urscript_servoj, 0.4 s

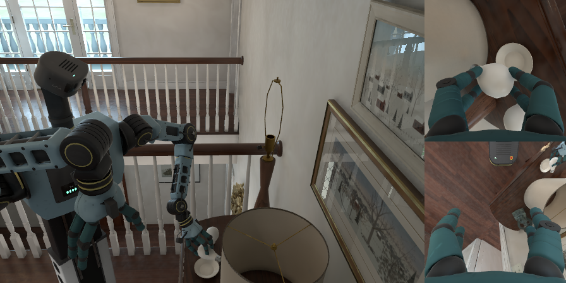R joints 142 18 -123 66 -41 100 128, 492 -128 1475, 0 0 -100, 0 100 0, 112, tips 19 -66 131, 19 66 131, -19 66 131, -19 -66 131. L joints -20 68 -48 112 -24 -45 104, 303 345 893, 57 13 -81, -79 -17 -59, 40, tips 19 28 130, 19 -28 131, -19 -31 131, -19 31 131. Torso joints 929. Camera 951 -326 1973, -58 64 -51, 74 68 1
servoj([2.4862, 0.3082, -2.1552, 1.1587, -0.7095, 1.7490, 2.2365]) # right
rq_move(0) # right
set_thumb([0.019, -0.066, 0.131]) # right
set_index([0.019, 0.066, 0.131]) # right
set_middle([-0.019, 0.066, 0.131]) # right
set_ring([-0.019, -0.066, 0.131]) # right
servoj([-0.3449, 1.1795, -0.8343, 1.9608, -0.4108, -0.7896, 1.8115]) # left
rq_move(163) # left
set_thumb([0.019, 0.028, 0.130]) # left
set_index([0.019, -0.028, 0.131]) # left
set_middle([-0.019, -0.031, 0.131]) # left
set_ring([-0.019, 0.031, 0.131]) # left
set_torso([0.929])

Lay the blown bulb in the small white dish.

servoj([-0.3416, 1.1470, -0.8326, 1.9496, -0.4052, -0.8266, 1.8135]) # left
rq_move(197) # left
set_thumb([0.019, 0.021, 0.129]) # left
set_index([0.021, -0.017, 0.128]) # left
set_middle([-0.017, -0.015, 0.128]) # left
set_ring([-0.017, 0.015, 0.127]) # left
